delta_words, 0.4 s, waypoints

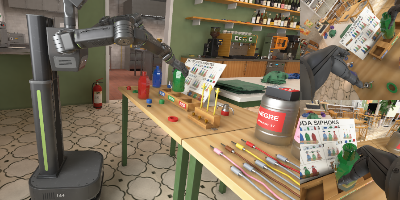R 201 179 1267, 18 82 55, 95 1 -32, 75, tips 13 -5 104, 18 85 106, 3 81 106, -11 79 103, -23 81 89. L -16 21 1518, 0 100 0, -99 0 -12, 81, tips 13 10 103, 18 -89 104, 3 -90 105, -11 -90 102, -24 -88 86. Base. Camera 1123, 1 28 96, 100 -5 0

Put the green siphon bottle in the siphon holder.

R right 7 down 19 away 13 cw 2 close 15t504552494i499475503m500485499r501494500l499500500 L left 1 near 1 tipaway 0
